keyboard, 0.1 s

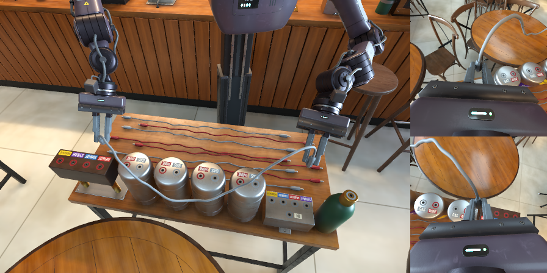R -307 499 407, -15 76 -63, -97 -24 -6, 15. L 251 503 326, -32 55 -77, -91 5 41, 15. Base. Camera 859, -3 78 63, 100 3 0

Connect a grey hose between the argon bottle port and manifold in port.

R> d24 f1 s9 k2 q1 l2 x15 L> d6 s5 i1 q2 x15
